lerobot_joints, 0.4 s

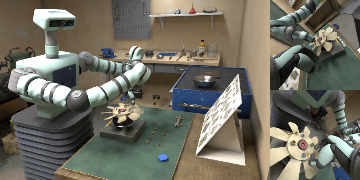R joints 82 23 -48 70 149 -123 -33, 466 20 162, 1 0 -100, -76 65 -1, 10, tips 14 24 90, 15 55 91, 5 37 62. L joints 49 56 -16 119 123 -106 23, 432 172 193, 0 0 -100, -34 94 0, 16, tips 13 -25 105, 20 -54 105, 6 -54 105. Torso joints 246. Base. Camera 885 -912 583, -37 87 -32, 93 37 -4
{"right_j1.pos": 82.4, "right_j2.pos": 23.0, "right_j3.pos": -48.2, "right_j4.pos": 69.6, "right_j5.pos": 148.7, "right_j6.pos": -122.7, "right_j7.pos": -33.0, "right_grip.pos": 12, "right_thumb_x.pos": 14.3, "right_thumb_y.pos": 23.8, "right_thumb_z.pos": 90.4, "right_index_x.pos": 14.7, "right_index_y.pos": 55.5, "right_index_z.pos": 91.2, "right_middle_x.pos": 5.3, "right_middle_y.pos": 36.6, "right_middle_z.pos": 62.4, "left_j1.pos": 49.5, "left_j2.pos": 55.9, "left_j3.pos": -16.0, "left_j4.pos": 118.5, "left_j5.pos": 122.9, "left_j6.pos": -105.8, "left_j7.pos": 22.6, "left_grip.pos": 20, "left_thumb_x.pos": 12.6, "left_thumb_y.pos": -25.2, "left_thumb_z.pos": 104.8, "left_index_x.pos": 20.0, "left_index_y.pos": -53.7, "left_index_z.pos": 105.2, "left_middle_x.pos": 5.8, "left_middle_y.pos": -53.9, "left_middle_z.pos": 104.9, "t1.pos": 245.5, "forward.pos": 0.0, "left.pos": 0.0, "turn_left.pos": 0.0}

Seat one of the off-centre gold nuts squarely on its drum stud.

{"right_j1.pos": 81.4, "right_j2.pos": 22.4, "right_j3.pos": -48.2, "right_j4.pos": 69.5, "right_j5.pos": 147.4, "right_j6.pos": -122.2, "right_j7.pos": -33.9, "right_grip.pos": 12, "right_thumb_x.pos": 14.3, "right_thumb_y.pos": 23.7, "right_thumb_z.pos": 90.4, "right_index_x.pos": 14.7, "right_index_y.pos": 55.6, "right_index_z.pos": 91.3, "right_middle_x.pos": 5.2, "right_middle_y.pos": 36.6, "right_middle_z.pos": 62.9, "left_j1.pos": 49.6, "left_j2.pos": 55.8, "left_j3.pos": -16.1, "left_j4.pos": 118.5, "left_j5.pos": 122.9, "left_j6.pos": -105.8, "left_j7.pos": 22.7, "left_grip.pos": 20, "left_thumb_x.pos": 12.3, "left_thumb_y.pos": -24.5, "left_thumb_z.pos": 103.9, "left_index_x.pos": 20.1, "left_index_y.pos": -53.6, "left_index_z.pos": 105.1, "left_middle_x.pos": 5.5, "left_middle_y.pos": -54.4, "left_middle_z.pos": 105.6, "t1.pos": 245.5, "forward.pos": 0.0, "left.pos": 0.0, "turn_left.pos": 0.0}
